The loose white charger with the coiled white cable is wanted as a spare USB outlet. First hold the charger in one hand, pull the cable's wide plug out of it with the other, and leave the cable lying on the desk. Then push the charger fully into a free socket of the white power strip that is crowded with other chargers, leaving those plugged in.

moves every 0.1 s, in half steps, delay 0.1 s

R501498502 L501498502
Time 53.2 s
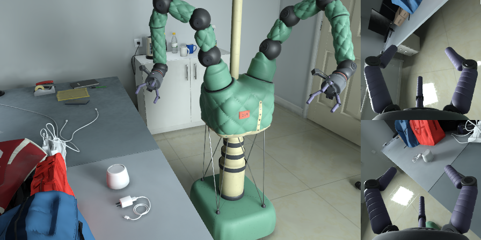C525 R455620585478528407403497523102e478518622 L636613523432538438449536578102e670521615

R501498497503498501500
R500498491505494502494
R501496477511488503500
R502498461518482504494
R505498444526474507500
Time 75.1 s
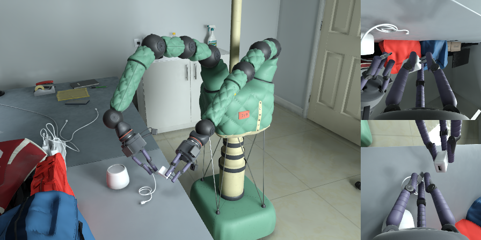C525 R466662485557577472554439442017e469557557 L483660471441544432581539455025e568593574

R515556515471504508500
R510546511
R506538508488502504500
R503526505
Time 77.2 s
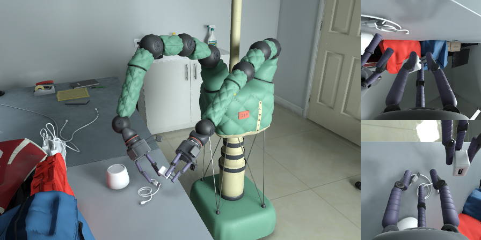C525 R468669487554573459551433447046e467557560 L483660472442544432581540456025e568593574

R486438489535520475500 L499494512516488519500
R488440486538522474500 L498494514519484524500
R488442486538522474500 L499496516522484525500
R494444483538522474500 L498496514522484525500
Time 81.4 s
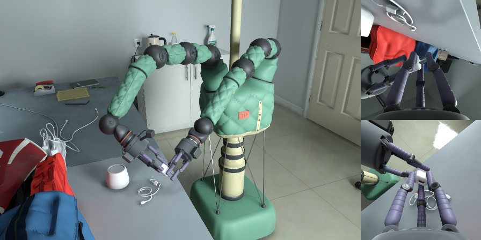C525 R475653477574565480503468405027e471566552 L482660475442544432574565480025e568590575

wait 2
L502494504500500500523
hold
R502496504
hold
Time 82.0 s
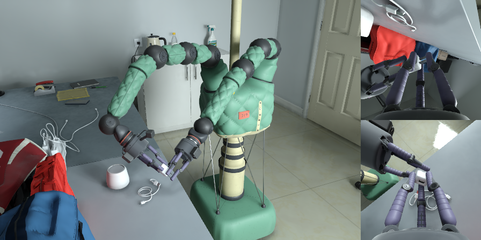C525 R475653477574565480502468405026e471567552 L482660475442545432574565480025e567590575

hold
hold
R497490504 L504494507
R492482506 L509490513
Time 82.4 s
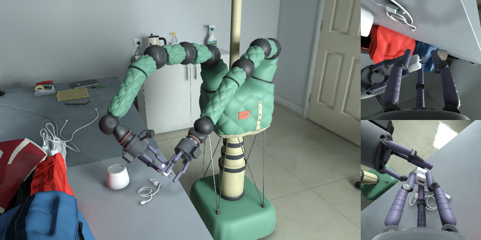C525 R475653477573565480503468405026e471566552 L482660475442545432574565480048e568590575

R479468511498500501500 L518484522
R463450519499498503500 L529476534
R447440532498494505500 L539466545
R432436547497490513500 L546458555
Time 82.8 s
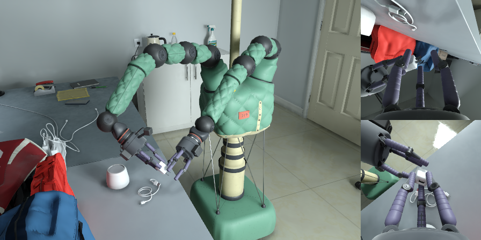C525 R472650478573565480503468405026e470565553 L484658477442544432574565480048e569584575

R426444565498482522500 L549452560
R420452580497476529500 L549448560
R417460592496470536500 L548442558
R414466599495468539500 L546438555
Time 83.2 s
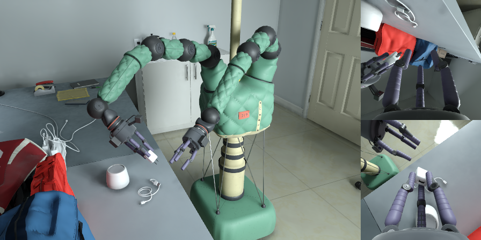C525 R461642486568571484513467406026e468558558 L491652485442544431573565480048e574569576

R412468600496466540500 L543436552
R410470601496466540500 L539438550
R407472598496466540500 L533446542
R405476599496466540500 L525458532
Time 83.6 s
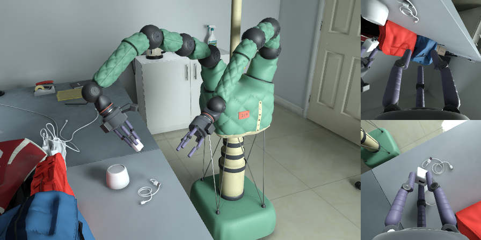C525 R447637501554584493535470411026e467547565 L498643493442544431574565480048e579556580

R402478598496466540500 L518472522
R401480596496466540500
R398480595496466540500
R396480594496466540500 L502494504
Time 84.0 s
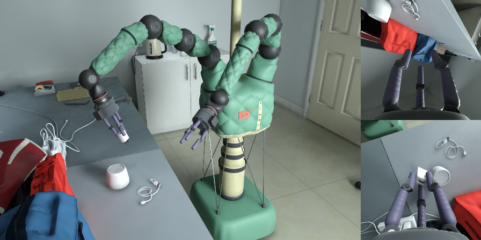C525 R432634516536593499556477420026e467538572 L501638497442545432574565480048e582549582

R393482594496466540500
R390482593496466540500
R388484592496466540500
R388486592496466540500
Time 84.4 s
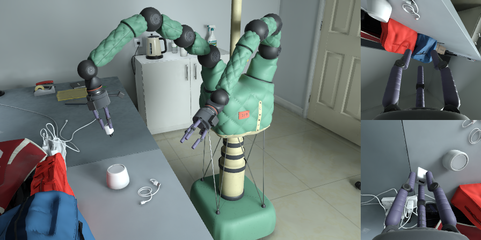C525 R415632530516599501573489433026e467532579 L501638497442545432574565480048e582549582

R385488591496466540500
R382490590496466540500
R380492589496468540500
R377492588497468542500
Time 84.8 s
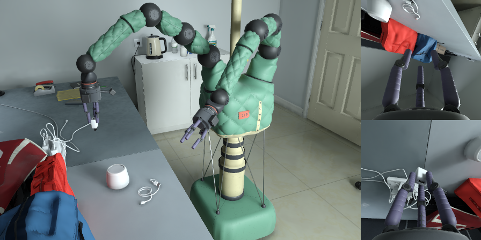C525 R397631543495600499585504447026e466528586 L501638497442545432574565480048e582549582

R378496586496468540500
R379498583495468539500
R385506573496470531500
R390518557499476523500
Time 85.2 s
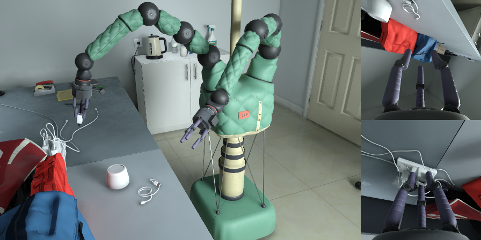C525 R378631556475597495590521462026e463528592 L501638497442545432574565480048e582549582

R404532536501484511500
R419544517502490499500
R438544503503496492500
R458538497502498490500
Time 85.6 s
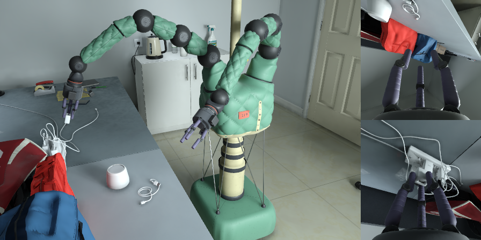C525 R362635563468594491592529472026e456537594 L501638497442545432574565480048e582549582

R473524496
R488512499500500496500
hold
hold
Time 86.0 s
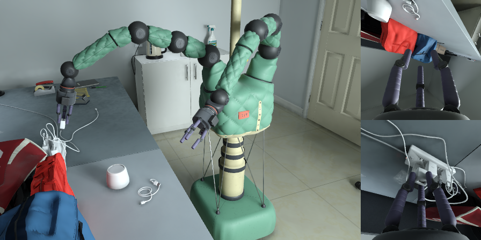C525 R356641562472596492593525474026e451548593 L501638497442545432574565480048e582549582

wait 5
L501496502
hold
hold
R498502501
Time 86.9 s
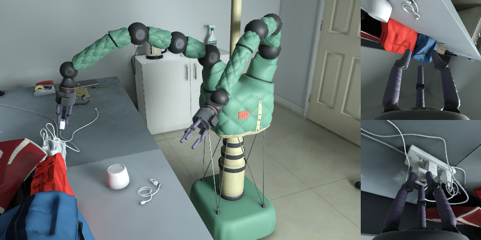C525 R356641562473596492593524473026e450548593 L501638497442545432574565480048e582549582

R496510500502500499500
R491526496
R487540493504500498500
R483550493
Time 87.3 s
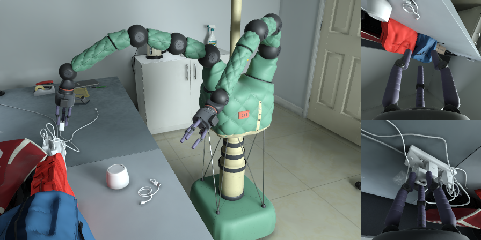C525 R355643562473596493593524474026e449551593 L501638497442545432574565480048e582549582

R483554493
R484552495
R487548497500498500500
R491538500
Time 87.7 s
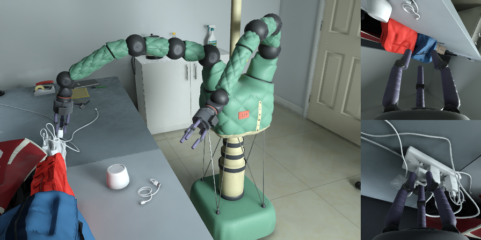C525 R352652560474596494594524474026e447561591 L501638497442545432574565480048e582549582

R496526500
R498514501
R501504502
hold
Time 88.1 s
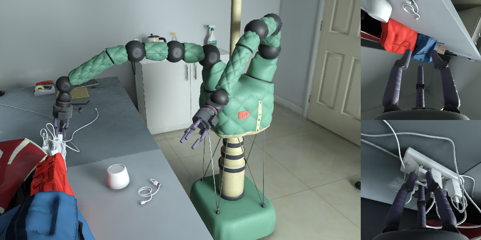C525 R351657560474596494594523475026e445568591 L501638497442545432574565480048e582549582

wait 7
R502498504
R501502502500502500500
R501506502
R501508502
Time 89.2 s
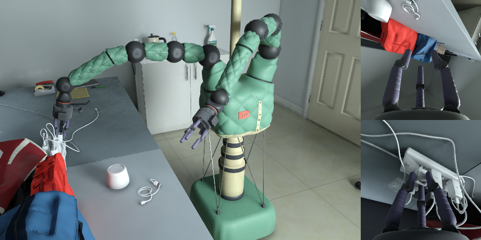C525 R351657560474596494594523474026e445569591 L501638497442545432574565480048e582549582

R501510502
R501510502
R499508503
R499508503
